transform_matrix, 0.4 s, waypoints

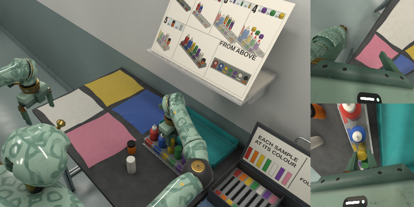R 645 -159 100, 0 0 -100, 94 -34 0, 27. L 438 331 221, 0 -1 -100, 100 0 0, 110. Base. Camera -45 -443 962, 67 35 -66, 46 -89 0
right matrix: 0.339 0.941 -0.003 0.645 0.941 -0.339 0.002 -0.159 0.001 -0.003 -1.000 0.100; gripper: 0.027
left matrix: 0.003 1.000 -0.002 0.438 1.000 -0.003 -0.008 0.331 -0.008 -0.002 -1.000 0.221; gripper: 0.110
base: 0.000 0.000 0.000

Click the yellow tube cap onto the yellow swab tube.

right matrix: 0.338 0.941 -0.003 0.644 0.941 -0.338 0.002 -0.160 0.001 -0.003 -1.000 0.097; gripper: 0.000
